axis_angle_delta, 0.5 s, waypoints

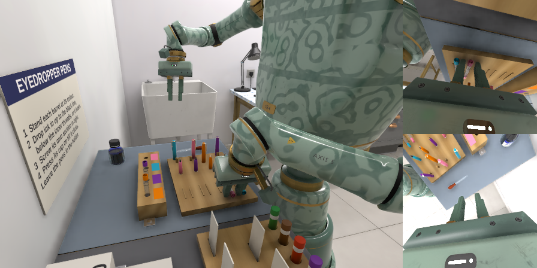R 352 -270 183, 9 24 -97, 94 -35 0, 24. L 269 84 29, -2 -43 -90, 100 -5 0, 22. Base. Camera 451 496 367, -23 -89 -39, -97 25 0

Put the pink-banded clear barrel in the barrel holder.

right position: 0.0 0.0 0.0; rotation: -0.23 -0.86 -0.46 0.1
left position: 0.0 0.0 0.7; rotation: -0.15 -0.65 -0.74 0.7; gripper: 0.0
